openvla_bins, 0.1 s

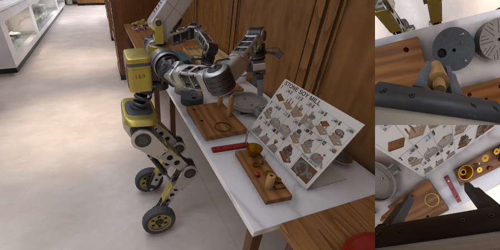R 291 -159 1023, 17 83 53, -5 54 -84, 110. L 70 -233 1394, -26 79 55, 15 -53 83, 29. Base. Camera 697, 1 -84 -54

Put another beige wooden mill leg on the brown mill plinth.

128 128 128 128 128 128 255 123 138 117 128 149 142 0 128 128 128
